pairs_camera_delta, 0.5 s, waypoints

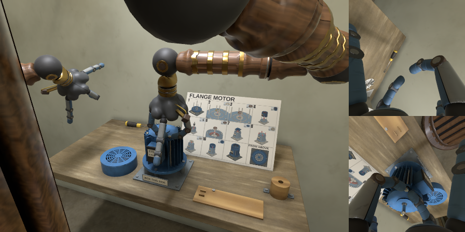R -17 78 780, 2 84 54, -97 -12 23, 14, tips 0 -17 163, 146 0 158, 0 17 163, -145 0 158. L -397 -101 976, 6 21 98, -90 -41 14, 24, tips 0 22 163, 144 0 160, 0 -22 163, -146 0 157. Base. Camera 569, -2 -92 -39

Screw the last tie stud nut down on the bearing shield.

R: position x=+1 y=+0 z=+0 rotation rx=+1.7 ry=-48.0 rz=-24.1 grip=+1 thumb thumb_x=+0 thumb_y=+0 thumb_z=+0 index index_x=+0 index_y=+0 index_z=+0 middle middle_x=+0 middle_y=+1 middle_z=+1 ring ring_x=+0 ring_y=+0 ring_z=+0 | L: position x=+0 y=+0 z=+0 grip=+1 thumb thumb_x=+0 thumb_y=+0 thumb_z=+0 index index_x=+3 index_y=+0 index_z=-3 middle middle_x=+0 middle_y=+0 middle_z=+0 ring ring_x=+0 ring_y=+0 ring_z=+0 | base forward=+0 left=+0 turn_left=+0.0
